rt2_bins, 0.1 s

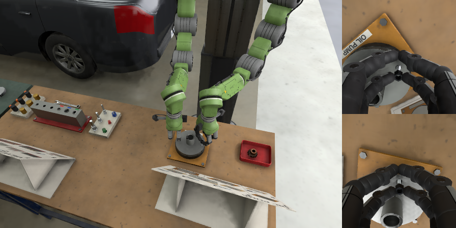R 533 -141 79, 0 0 -100, -97 -25 0, 0, tips 19 -7 146, 18 6 146, -18 13 147, -18 -12 147. L 516 -3 79, 0 0 -100, 62 78 0, 0, tips 18 5 146, 18 -8 146, -18 -13 147, -18 12 147. Base. Camera 1067 32 885, -61 -21 -76, -28 96 -4

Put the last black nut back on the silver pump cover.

0 129 129 125 128 128 128 255 128 128 128 128 128 128 128 128 128 128 128 128 129 128 125 128 128 128 254 128 128 128 128 128 128 128 128 128 128 128 128 128 128 128
